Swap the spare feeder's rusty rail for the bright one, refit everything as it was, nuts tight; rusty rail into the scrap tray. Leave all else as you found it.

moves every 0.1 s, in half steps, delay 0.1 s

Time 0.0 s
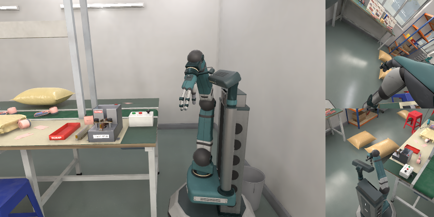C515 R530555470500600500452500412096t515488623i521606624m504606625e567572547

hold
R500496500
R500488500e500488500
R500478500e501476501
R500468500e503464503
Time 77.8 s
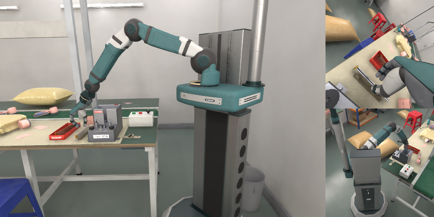C515 R386591507510598515401511500024t516527624i521566625m504567625e469472490

R500536500
R500528500
R500514500
hold
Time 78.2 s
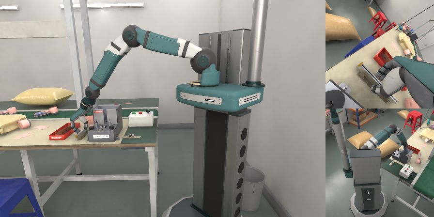C515 R385598507510598514401511500024t516527624i521566625m504567625e467478490

hold
R500500500t500504500i500496500m500496500
hold
Rt500504500i500496500
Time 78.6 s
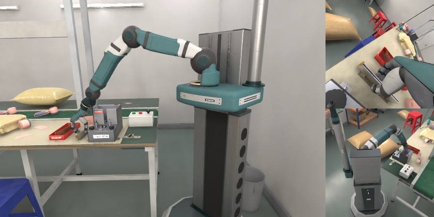C515 R385599507510598515401510500021t516529624i521565625m504565625e467479490

Rt500503500i500496500m500496500
Rt499503500i500496500
Rt499503500i500496500m500496500
Rt500503500i500496500m500496500
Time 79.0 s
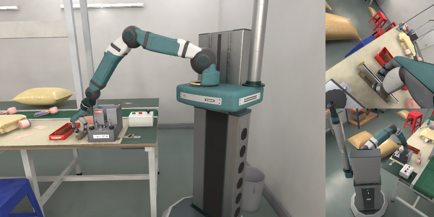C515 R385599507510598515401510500012t515533624i521560625m504560625e467479490

Rt500503500i500501500m500496500
Rt500504500m500496500
Rt500499500i500499500m500501500
Rt502515494i499487496m500495497
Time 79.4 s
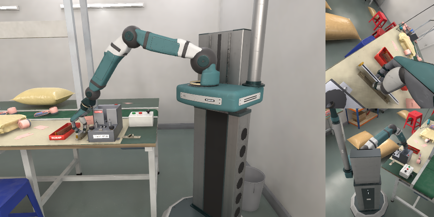C515 R385599507510598515401510500008t515536624i521560625m504557625e467479490

Rt504531485i498477490m500490494
Rt506540476i498472485m501485492
Rt505538478
hold
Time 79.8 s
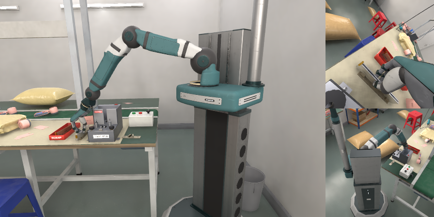C515 R385599507510598515401510500003t516539623i523556625m505557624e467479490

hold
Ri498472485m499485493
R501494501
R501472501
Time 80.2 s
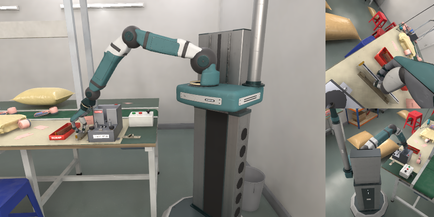C515 R385599507510598515401510500002t515539623i521557625m505557625e467479490

R501442501
R501416499501498501500
R501400499501498504500
R500394500503498506500
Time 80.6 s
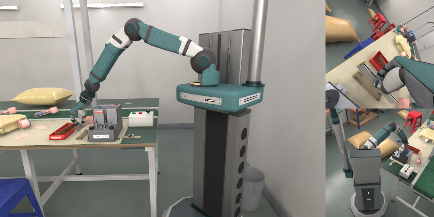C515 R385586507509598515400509499002t514539623i521556625m504557625e470471489

R501394501503498506500
R507394501503498506500
R517400500503500506500t507536479m501484491
R548426497503500506500
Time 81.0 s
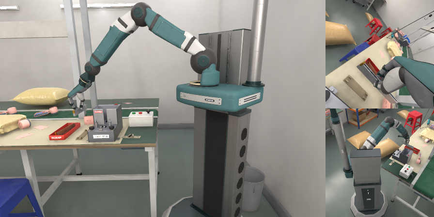C515 R386563507504598517400504498002t514539623i521556625m504557625e478456487

R581456496503500506500
R599480495503502506500
R603494496503502506500
R598504496503502506500
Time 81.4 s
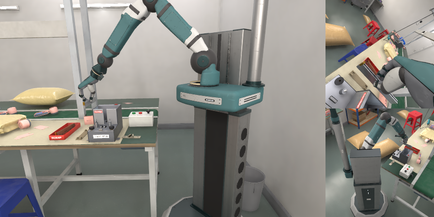C515 R403555506499598519400499499002t515539623i521556625m505557625e491442485

R586510496503502503500
R557524498
R525532500500500500500
R506524503
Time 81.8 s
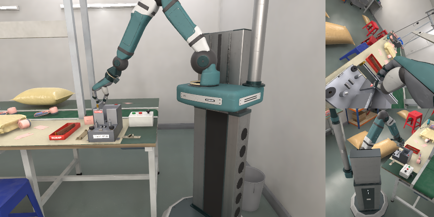C515 R419559505496598521400496500002t515539623i521556625m505557625e499436484

hold
R501498501500500500500
hold
R500502500
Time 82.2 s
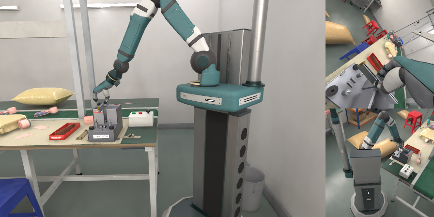C515 R419561505496598521400496500002t515539623i521556625m505557625e498437485

R501518499500498497500
R503538497500498494500
R501558499500498494500
R500566500
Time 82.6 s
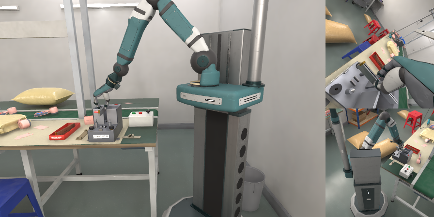C515 R419567504499598521400499499002t515539623i521556625m505557625e495439486

R500562500
R501552499
R501538499
R501526501
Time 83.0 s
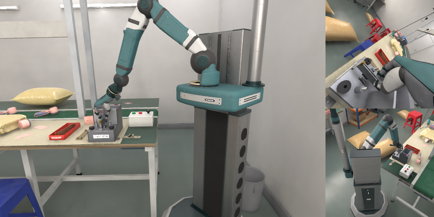C515 R419580504500598521400500499002t515539623i521556625m505557625e486447488

R501514501
R501506501
R500502506
R501502510503500500500m500483490
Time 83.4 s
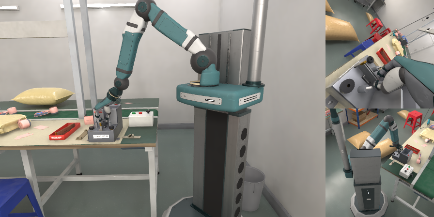C515 R419583504499598521400500499002t515539623i521556625m505557625e483450489

R501502507
R503504503
R501506499500500500500
R503506497
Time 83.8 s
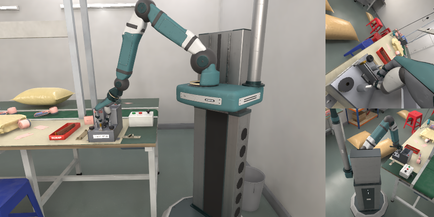C515 R419584505499598521400499499002t516539623i521556625m509556624e483451489

hold
hold
R501502499t505528486i498479490m496486492
Rt501510496i500493497m498495498
Rt500499500i499501500m501501500
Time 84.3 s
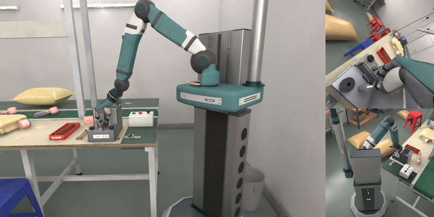C515 R419584505499598521400499499003t516538623i523556625m508556624e482452489

Rt500497500i498503500m502503500
Rt500496500i499505500m502505500
Rt500490501i500509500m500510500
Rm498507500
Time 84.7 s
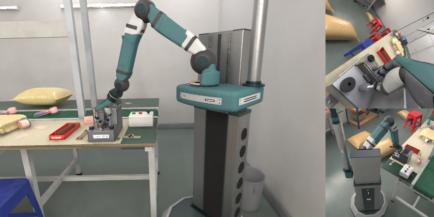C515 R419585505499598521400500498011t515535623i521560625m509561625e482452489

Rt500494501i500505500m497504501
R499496501
R499472501i500503500m497500500
R500446500i500503501
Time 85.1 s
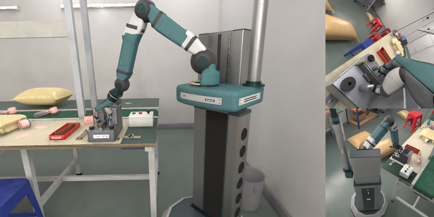C515 R420584505499598521400500498024t515527624i521565625m506566625e482451489

R506426497m498500500
R513422493499500499500i500499500
R534440478496502499500
R555466465494502500500
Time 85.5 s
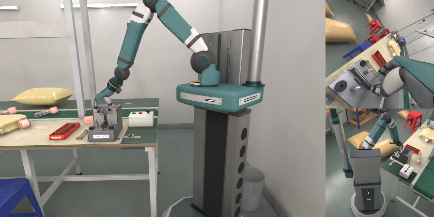C515 R421569504499598521400499499025t515527624i521567625m504566625e492442487

R554482466494502500500
R540490475
R521498487
R507500496499500499500
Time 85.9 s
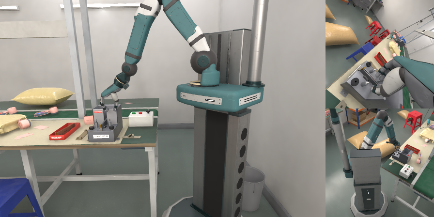C515 R432565497499598518400499500024t515527624i521566625m504566625e500435483

hold
hold
hold
Rt500496501i500506502m500496498
Rt500484502i498519503m501484486
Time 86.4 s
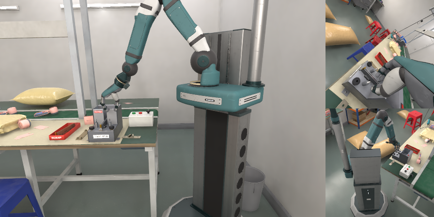C515 R432565497500598517400500500024t515527624i521566625m504566625e501434483

Rt500471501i496531500m501477467
Rt500467498i495532497m501484461
Rt500475497i496521496m501494469
Rm501498483
